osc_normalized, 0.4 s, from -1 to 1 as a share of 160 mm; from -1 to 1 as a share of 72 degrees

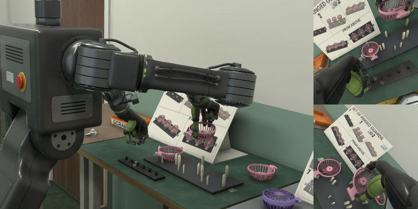R 550 -21 156, 15 7 -99, 89 42 16, 82, tips 15 -2 125, 24 94 125, 6 95 125, -10 42 57, -22 42 51. L 409 157 69, -10 -15 -98, -99 -9 12, 0, tips 18 -34 106, 19 -54 108, 7 -44 64, -10 -42 57, -22 -41 52. Base. Camera -434 -1047 555, 60 77 -22, 80 -60 3

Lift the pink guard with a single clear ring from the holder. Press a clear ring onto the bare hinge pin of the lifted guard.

[0.119, -0.109, 0.205, 0.055, -0.097, -0.049, -0.39, 0.000, 0.000, 0.000, 0.000, 0.000, 0.000, 0.000, 0.000, 0.000, 0.000, 0.000, 0.000, 0.000, 0.000, 0.000, 0.279, -0.295, 0.269, -0.289, 0.214, 0.209, 0.99, 0.000, 0.000, 0.000, 0.000, 0.000, 0.000, 0.000, -0.006, -0.010, 0.000, 0.000, 0.000, -0.004, -0.007, -0.007, 0.000, 0.000, 0.000]
